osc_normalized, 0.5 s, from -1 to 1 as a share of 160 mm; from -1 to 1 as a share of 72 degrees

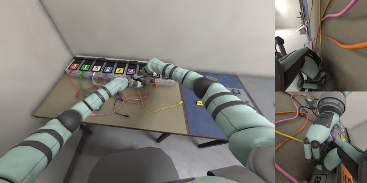R 616 -95 778, 8 -4 -100, 29 96 -1, 4, tips 16 28 90, 15 50 91, 5 38 52. L 605 -93 780, 70 -18 -69, 26 97 0, 0, tips 17 -33 89, 16 -46 89, 6 -37 55. Base. Head -9 46. Camera 149 -12 1331, 57 -10 -81, -15 -99 2

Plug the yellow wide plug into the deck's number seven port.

[0.000, 0.000, 0.000, 0.000, 0.000, 0.000, 1.00, 0.000, 0.000, 0.000, 0.000, 0.000, 0.000, 0.000, 0.000, 0.000, -0.018, 0.004, -0.007, 0.000, 0.000, -0.004, 0.81, -0.016, 0.117, 0.045, -0.014, -0.115, 0.035, 0.000, 0.001, 0.026, 0.000, 0.000, 0.000, 0.000, 0.000]
